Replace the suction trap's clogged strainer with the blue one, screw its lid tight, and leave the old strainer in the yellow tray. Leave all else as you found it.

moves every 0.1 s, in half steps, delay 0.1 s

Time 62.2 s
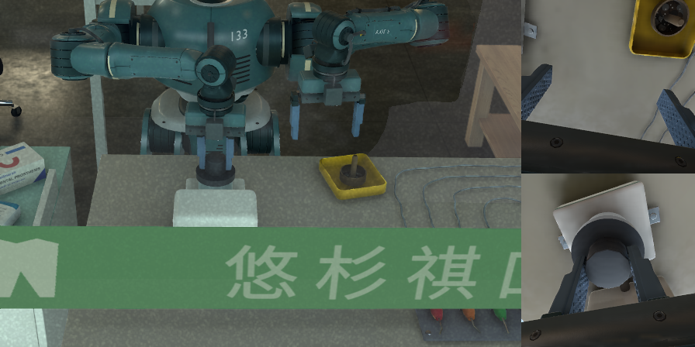C534 R489734603501600500597499477040e418689629 L540720611501600497599499513110e594683662

R497500499501614502500
R497500499501614502500
R497500499501614502500e504476509
R499500498501616502500
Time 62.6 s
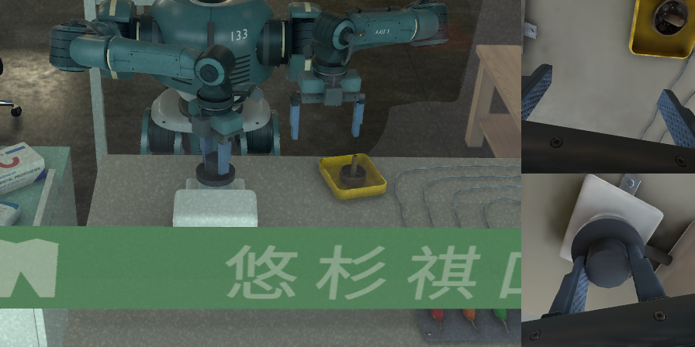C534 R489734603501600499557499418040e418687630 L540720611501600497599499513110e594683662

R499500498503614501500
R499500498503614501500
R499500498503614501500e508476512
R499500498503614501500
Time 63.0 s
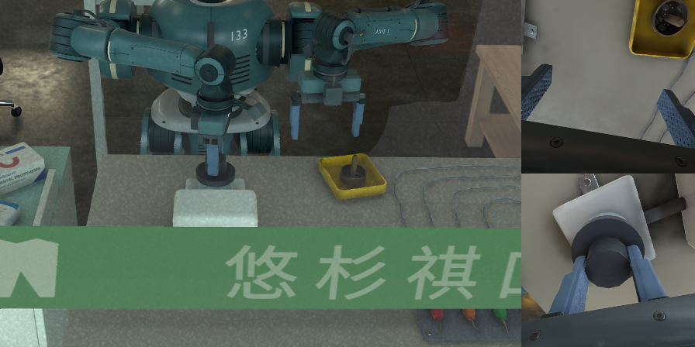C534 R489734603501600499478499403040e418682632 L540720611501600497599499513110e594683662

R499498498503616501500
R499498498503616501500
R499498498503614501500
R499498498502614499500e512474514
